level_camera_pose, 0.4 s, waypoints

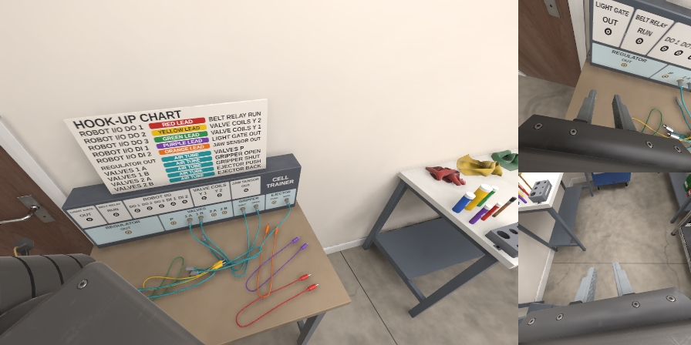R 628 584 -182, 60 73 32, 47 0 -88, 30. L -526 584 291, -21 73 65, 95 0 30, 30. Base. Head 29 40. Camera 1626, 0 64 77, 100 0 0
R657646205560573532547500412030 L368646323479573565595500530030 B500500500 E500500

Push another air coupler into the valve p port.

L368646323479573565595500531030 B500500587
